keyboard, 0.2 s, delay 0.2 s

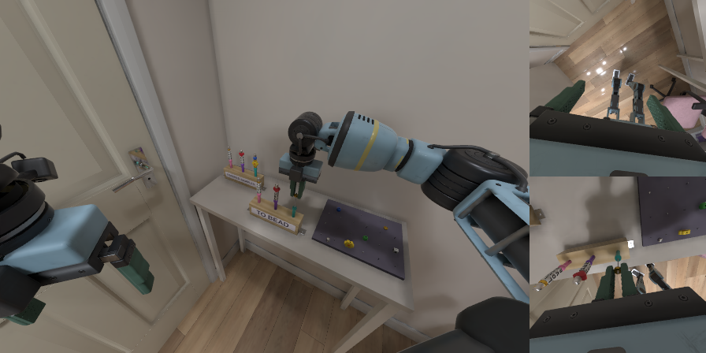R 100 371 414, 0 100 0, 88 0 -47, 12. L -211 242 85, 0 100 0, 97 0 26, 110. Base. Camera 1339, 0 60 80, 100 0 0

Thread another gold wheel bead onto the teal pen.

R> f5 x4
